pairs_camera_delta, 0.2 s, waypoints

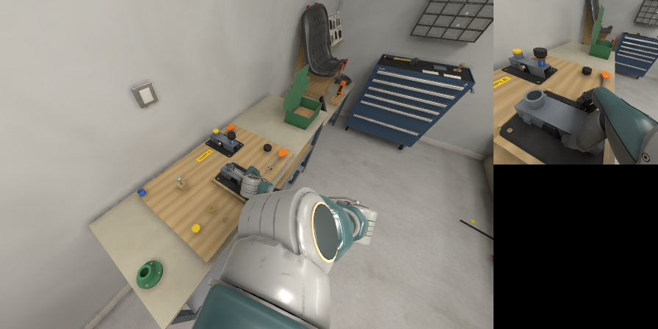R -14 66 821, -38 34 86, 53 -68 50, 54, tips 17 11 125, 20 80 126, 3 79 125, -12 78 121, -33 81 112. Base. Head -68 49. Camera 750, 0 -66 -75

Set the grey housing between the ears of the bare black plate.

position x=+0 y=-8 z=-9 rotation rx=+0.1 ry=-0.1 rz=+0.1 grip=+3 thumb thumb_x=+1 thumb_y=+0 thumb_z=+0 index index_x=+0 index_y=+3 index_z=+0 middle middle_x=+0 middle_y=+3 middle_z=+0 ring ring_x=+0 ring_y=+3 ring_z=+0 little little_x=-1 little_y=+2 little_z=+0
